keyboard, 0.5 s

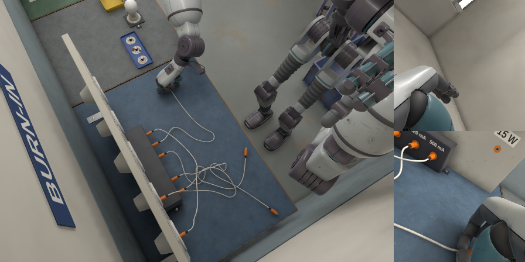R -99 1223 657, 0 100 -1, -90 -1 -44, 0, tips 23 50 131, 28 68 134, 9 54 86. L 205 375 179, -79 27 -55, 22 96 15, 119, tips 21 14 152, 30 -130 154, 6 -130 154. Base. Camera 2021, 2 94 35, 100 -2 0

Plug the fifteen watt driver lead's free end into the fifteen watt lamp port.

R> a2 r8 s1 q1 thumb -2 -10 7 index -2 9 8 middle 0 1 -3
